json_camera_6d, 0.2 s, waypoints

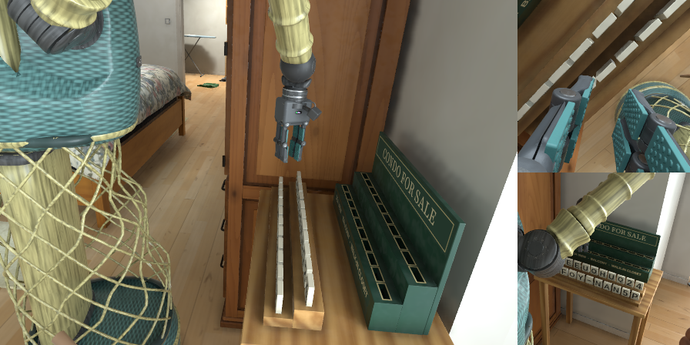R 80 -54 960, -7 92 40, -90 11 -42, 30. Base. Camera 581, 6 -91 -40
{"arm": {"position": [0.080, -0.054, 0.960], "rotation": [0.429, 0.385, -0.817, -0.901, 0.115, -0.419], "gripper": 0.030}, "base": [0.000, 0.000, 0.000]}

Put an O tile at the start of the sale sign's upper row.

{"arm": {"position": [0.080, -0.049, 0.973], "rotation": [0.291, 0.399, -0.869, -0.954, 0.057, -0.294], "gripper": 0.031}, "base": [0.000, 0.000, 0.000]}
